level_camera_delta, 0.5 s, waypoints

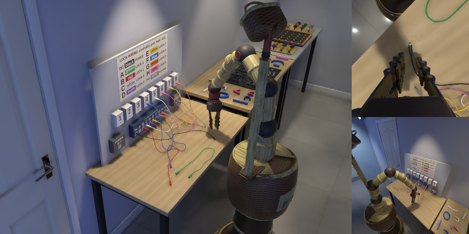R 272 1349 2017, 5 100 -8, -95 2 -32, 26. Base. Camera 1453, 1 54 84, 100 -1 0

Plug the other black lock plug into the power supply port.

R500585500500495497500 B500500500
